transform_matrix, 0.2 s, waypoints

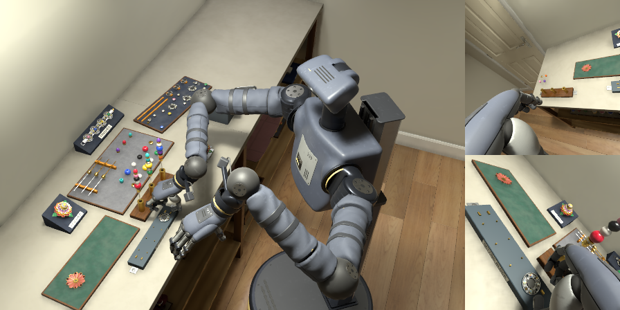R 567 -99 45, 3 -1 -100, 97 -24 3, 25, tips 17 19 107, 17 74 108, 6 44 74, -10 40 66, -22 39 60. L 532 301 374, 0 0 -100, -100 0 0, 96, tips 15 12 123, 21 -106 124, 4 -106 125, -13 -107 122, -28 -104 102. Base. Camera 676 1073 1420, -20 -69 -69, -96 27 1
right matrix: 0.240 0.970 0.033 0.567 0.971 -0.240 -0.006 -0.099 0.002 0.034 -0.999 0.045; gripper: 0.025; thumb: 0.017 0.019 0.107; index: 0.017 0.074 0.108; middle: 0.006 0.044 0.074; ring: -0.010 0.040 0.066; little: -0.022 0.039 0.060
left matrix: 0.001 -1.000 -0.001 0.532 -1.000 -0.001 -0.001 0.301 0.001 0.001 -1.000 0.374; gripper: 0.096; thumb: 0.015 0.012 0.123; index: 0.021 -0.106 0.124; middle: 0.004 -0.106 0.125; ring: -0.013 -0.107 0.122; little: -0.028 -0.104 0.102
base: 0.000 0.000 0.000

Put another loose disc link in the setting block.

right matrix: 0.236 0.971 0.031 0.500 0.972 -0.236 -0.010 -0.152 -0.002 0.032 -0.999 0.155; gripper: 0.026; thumb: 0.017 0.018 0.107; index: 0.017 0.075 0.108; little: -0.021 0.039 0.060
left matrix: 0.000 -1.000 -0.001 0.532 -1.000 0.000 -0.001 0.301 0.001 0.001 -1.000 0.374
